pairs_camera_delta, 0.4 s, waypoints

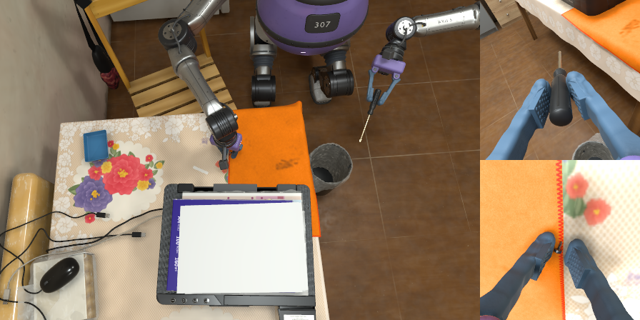R -33 -25 1200, 7 34 94, -95 -26 17, 13. L 403 -182 1128, -33 94 8, -93 -33 13, 15. Camera 1142, -2 -32 -95

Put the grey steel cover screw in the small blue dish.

R: position x=+0 y=+1 z=+2 rotation rx=+0.0 ry=+0.1 rz=+0.0 grip=-8 | L: position x=+0 y=+0 z=+0 grip=-15
